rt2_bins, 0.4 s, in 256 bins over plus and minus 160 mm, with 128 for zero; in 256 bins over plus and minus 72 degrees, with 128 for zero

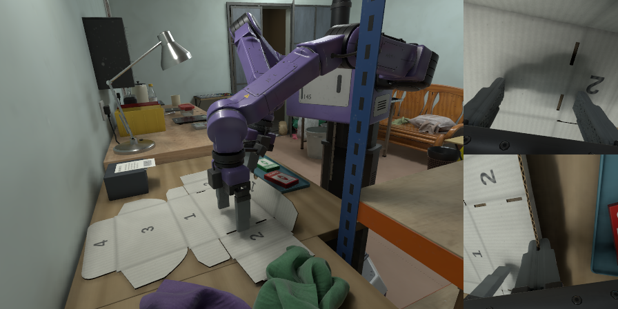R 517 24 59, 31 -7 -95, -92 21 -32, 2. L 648 118 28, 0 0 -100, 22 97 0, 92. Base. Camera 933 506 340, -57 -75 -33, -78 62 -6

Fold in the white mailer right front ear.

0 124 120 126 128 128 129 254 122 122 120 128 128 130 5 128 128 128
